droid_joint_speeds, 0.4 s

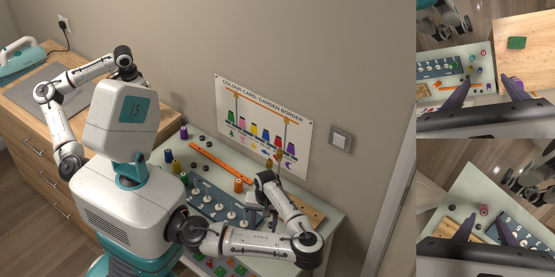R joints 108 73 -114 129 90 -81 32, 344 -302 110, 0 1 -100, -38 92 0, 58. L joints 125 58 -100 100 109 -103 34, 442 309 326, 9 -1 -100, 14 99 0, 90. Torso joints 364. Base. Camera -547 -761 1554, 57 43 -70, 56 -83 -6

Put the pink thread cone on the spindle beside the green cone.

[-0.11, 0.04, -0.06, -0.03, -0.12, 0.10, -0.05, 0.55, 0.00, 0.00, 0.00, 0.00, 0.00, 0.00, 0.00, 0.30, 0.000, 0.000, 0.000, 0.000]
